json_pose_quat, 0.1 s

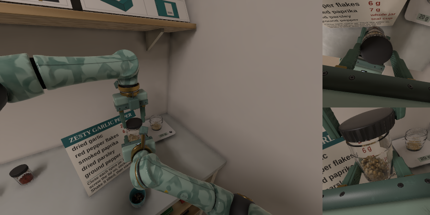R 564 59 158, 94 26 -23, 27 -96 0, 60. L 557 52 239, 1 0 -100, 39 -92 0, 64. Base. Camera 170 -10 507, 87 -10 -48, -12 -99 0
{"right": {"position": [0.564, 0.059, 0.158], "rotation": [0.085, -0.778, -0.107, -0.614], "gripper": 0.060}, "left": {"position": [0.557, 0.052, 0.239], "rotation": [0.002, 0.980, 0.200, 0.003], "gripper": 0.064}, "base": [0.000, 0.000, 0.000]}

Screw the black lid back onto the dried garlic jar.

{"right": {"gripper": 0.050}, "left": {"gripper": 0.054}}
